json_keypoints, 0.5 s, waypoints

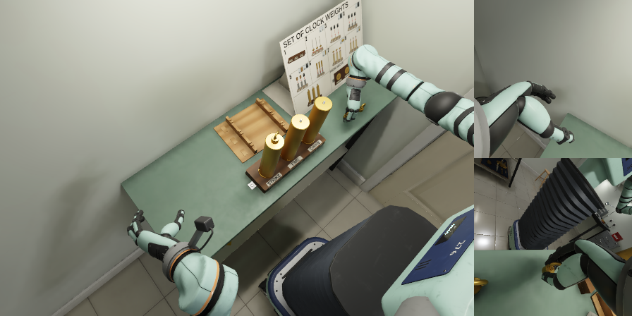R 451 -375 43, 0 -1 -100, -64 76 -1, 11, tips 13 29 103, 20 51 105, 6 53 104. L 469 350 322, 63 -44 -64, -58 -82 0, 66, tips 13 0 105, 20 -79 106, 5 -79 105. Base. Camera 265 337 866, 34 -31 -89, -65 -76 2
{"right": {"points": [451.2, -373.8, 163.4, 461.3, -386.6, 43.6, 441.4, -363.0, 43.3], "thumb": [13.3, 28.8, 103.4], "index": [20.3, 51.4, 104.6], "middle": [5.7, 53.0, 104.4]}, "left": {"points": [393.6, 402.6, 398.6, 444.1, 314.4, 321.6, 493.9, 385.0, 321.9], "thumb": [12.5, 0.0, 104.9], "index": [19.9, -78.9, 105.7], "middle": [5.3, -79.0, 105.2]}, "base": [0.0, 0.0, 0.000]}

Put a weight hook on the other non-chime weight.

{"right": {"points": [441.1, -283.8, 331.0, 443.7, -294.8, 211.1, 435.4, -276.6, 210.9], "thumb": [15.3, 49.9, 94.3], "index": [17.9, 39.1, 99.8], "middle": [4.9, 41.1, 98.5]}, "left": {"points": [393.0, 402.5, 398.8, 443.7, 314.4, 321.8, 493.4, 384.8, 322.1], "thumb": [12.4, -0.1, 104.9], "index": [19.9, -78.7, 105.7], "middle": [5.2, -78.9, 105.3]}, "base": [-0.1, -0.1, 0.000]}
